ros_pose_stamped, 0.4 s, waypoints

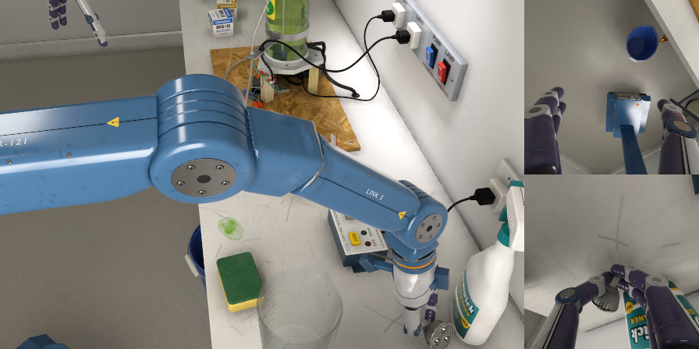R 530 -684 42, 5 -25 -97, 99 17 1, 0, tips 0 -6 145, 12 7 145, -12 13 147. L 659 224 209, 0 0 -100, 0 -100 0, 126, tips 0 75 145, 12 -74 147, -12 -74 147. Camera 44 -731 764, 59 43 -69, 59 -81 0
right_pose: {position: {x: 0.5300, y: -0.6837, z: 0.0422}, orientation: {x: 0.639, y: 0.758, z: -0.081, w: 0.102}}
right_gripper: {position: 0.0000}
right_thumb: {thumb_x: 0.0000, thumb_y: -0.0062, thumb_z: 0.1448}
right_index: {index_x: 0.0115, index_y: 0.0071, index_z: 0.1453}
right_middle: {middle_x: -0.0115, middle_y: 0.0135, middle_z: 0.1471}
left_pose: {position: {x: 0.6592, y: 0.2244, z: 0.2088}, orientation: {x: -1.000, y: 0.000, z: 0.002, w: 0.000}}
left_gripper: {position: 0.1261}
left_thumb: {thumb_x: 0.0000, thumb_y: 0.0752, thumb_z: 0.1454}
left_index: {index_x: 0.0115, index_y: -0.0741, index_z: 0.1465}
left_middle: {middle_x: -0.0115, middle_y: -0.0741, middle_z: 0.1465}

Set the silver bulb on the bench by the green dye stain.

right_pose: {position: {x: 0.5350, y: -0.6239, z: 0.0946}, orientation: {x: 0.720, y: 0.684, z: -0.079, w: 0.085}}
right_thumb: {thumb_x: 0.0000, thumb_y: 0.0018, thumb_z: 0.1408}
right_index: {index_x: 0.0115, index_y: 0.0081, index_z: 0.1453}
right_middle: {middle_x: -0.0115, middle_y: 0.0015, middle_z: 0.1421}
left_pose: {position: {x: 0.6590, y: 0.2249, z: 0.2091}, orientation: {x: -1.000, y: 0.000, z: 0.001, w: 0.000}}
